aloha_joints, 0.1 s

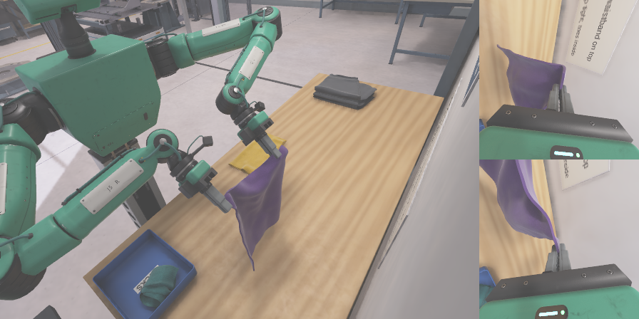R joints 73 29 -76 118 32 -88 167, 625 -48 1142, 75 10 -65, 65 3 76, 3. L joints 104 47 -112 125 39 -68 4, 619 179 1139, 76 -3 -64, 65 2 76, 4. Torso joints 748. Base. Camera 942 -300 1646, -52 53 -67, 77 63 -10
[1.817, 0.816, -1.956, 2.182, 0.676, -1.187, 0.078, 0.03, 1.283, 0.515, -1.332, 2.051, 0.552, -1.536, 2.908, 0.03, 0.748, 0.000, 0.000, 0.000]

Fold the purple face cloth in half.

[1.839, 0.856, -1.960, 2.191, 0.676, -1.151, 0.028, 0.05, 1.255, 0.466, -1.295, 2.055, 0.503, -1.630, 2.936, 0.00, 0.748, 0.000, 0.000, 0.000]
